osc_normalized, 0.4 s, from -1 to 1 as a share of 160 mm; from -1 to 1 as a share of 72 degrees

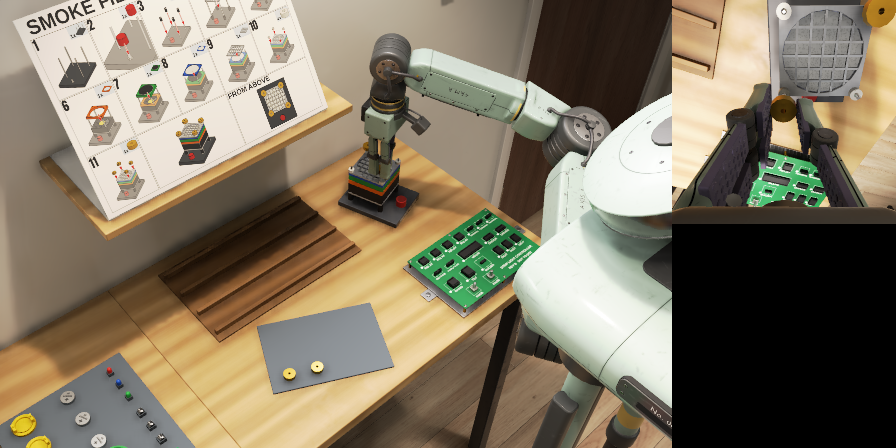R 719 -73 146, 0 0 -100, 36 -93 0, 20. Base. Camera -129 732 1164, 54 -44 -71, -62 -78 1

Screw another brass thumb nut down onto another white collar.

[0.001, -0.001, -0.089, 0.000, 0.000, 0.000, 0.76, 0.000, 0.000, 0.000]
